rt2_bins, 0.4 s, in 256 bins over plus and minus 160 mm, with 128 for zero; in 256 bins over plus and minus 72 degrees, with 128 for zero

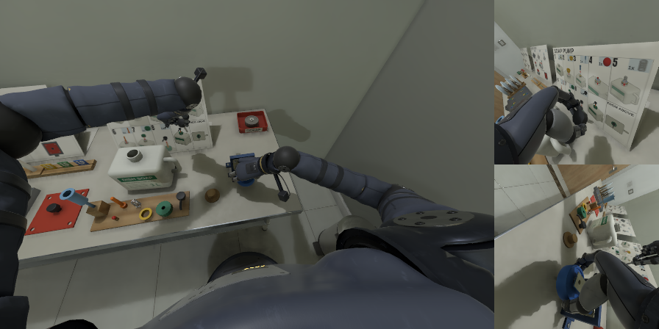R 438 -104 867, 44 -5 -90, 11 99 -1, 69, tips 16 5 125, 24 89 125, 6 89 126, -10 43 56, -22 42 51. L 649 86 1002, 23 -5 -97, -58 -81 -10, 24, tips 16 -27 124, 24 -66 125, 7 -65 126, -10 -43 56, -22 -41 51. Base. Head -16 55. Camera 120 -20 1415, 55 -16 -82, -27 -96 0

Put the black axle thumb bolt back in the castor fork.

0 128 128 129 128 128 129 56 127 114 128 128 137 127 128 136 129 128 128 128 128 128 128 115 116 128 129 131 128 232 128 128 128 128 128 128 128 128 128 128 128 128 128 128 128 128 128 128 128 128
